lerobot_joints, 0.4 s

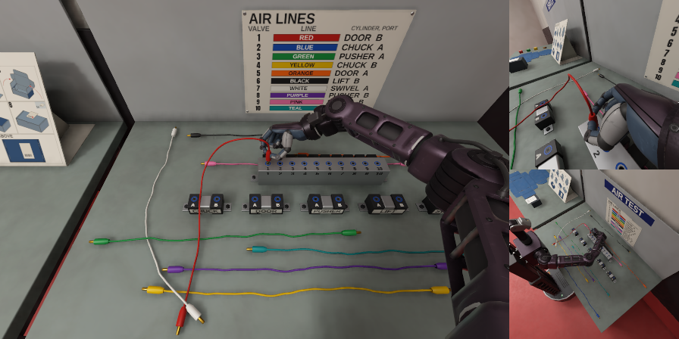R joints 75 34 -86 68 132 -54 -10, 545 -31 92, -50 53 -68, 77 64 -6, 5, tips 13 25 91, 16 47 92, 5 38 53, -9 36 46, -19 35 42. Torso joints 677. Base. Head 0 50. Camera 129 -2 533, 64 0 -77, 0 -100 0
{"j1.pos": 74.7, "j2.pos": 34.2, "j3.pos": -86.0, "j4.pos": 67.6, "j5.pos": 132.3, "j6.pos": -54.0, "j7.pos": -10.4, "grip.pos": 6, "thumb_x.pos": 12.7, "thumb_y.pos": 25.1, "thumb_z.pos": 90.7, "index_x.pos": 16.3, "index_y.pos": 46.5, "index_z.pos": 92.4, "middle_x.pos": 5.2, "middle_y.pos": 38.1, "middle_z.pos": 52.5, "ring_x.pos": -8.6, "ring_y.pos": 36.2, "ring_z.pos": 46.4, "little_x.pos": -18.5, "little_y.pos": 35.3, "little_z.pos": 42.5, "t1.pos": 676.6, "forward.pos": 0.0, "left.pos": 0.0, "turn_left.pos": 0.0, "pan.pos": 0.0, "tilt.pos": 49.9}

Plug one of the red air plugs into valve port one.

{"j1.pos": 73.6, "j2.pos": 33.7, "j3.pos": -85.6, "j4.pos": 66.5, "j5.pos": 132.2, "j6.pos": -53.9, "j7.pos": -11.6, "grip.pos": 0, "thumb_x.pos": 14.2, "thumb_y.pos": 30.6, "thumb_z.pos": 88.3, "index_x.pos": 17.7, "index_y.pos": 35.6, "index_z.pos": 84.6, "middle_x.pos": 5.2, "middle_y.pos": 38.1, "middle_z.pos": 52.5, "ring_x.pos": -9.1, "ring_y.pos": 35.8, "ring_z.pos": 46.7, "little_x.pos": -18.2, "little_y.pos": 35.3, "little_z.pos": 42.6, "t1.pos": 676.6, "forward.pos": 0.0, "left.pos": 0.1, "turn_left.pos": 0.0, "pan.pos": 0.1, "tilt.pos": 50.0}
